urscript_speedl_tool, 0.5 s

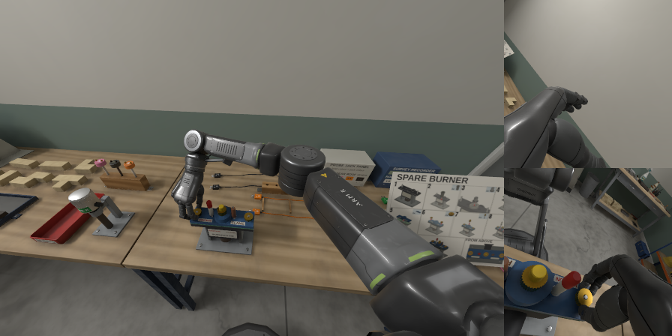R -177 455 336, 0 100 -1, -35 -1 -94, 19, tips 11 30 124, 24 64 125, 6 64 124, -10 41 58, -22 41 52. L -264 -20 187, 50 8 86, 84 19 -50, 96, tips 15 12 123, 21 -106 124, 4 -106 125, -13 -107 122, -28 -104 102. Base. Head -15 38. Camera 1427, 0 63 78, 100 -1 0

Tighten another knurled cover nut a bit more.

speedl(in_tool([0.000, 0.000, 0.000, 0.00, 0.01, 0.16]), a=5) # right
rq_move(245) # right
set_thumb([0.004, -0.002, 0.002]) # right
set_index([0.000, 0.003, 0.000]) # right
set_middle([-0.001, 0.003, 0.002]) # right
set_ring([-0.001, 0.002, -0.002]) # right
set_little([0.000, 0.000, 0.000]) # right
speedl(in_tool([0.000, -0.001, 0.001, 0.00, 0.00, 0.00]), a=5) # left
rq_move(0) # left
set_thumb([0.000, 0.000, 0.000]) # left
set_index([0.000, 0.000, 0.000]) # left
set_middle([0.000, 0.000, 0.000]) # left
set_ring([0.000, 0.000, 0.000]) # left
set_little([0.000, 0.000, 0.000]) # left
set_base([0.000, 0.000, 0.000])
set_head([0.00, 0.00])
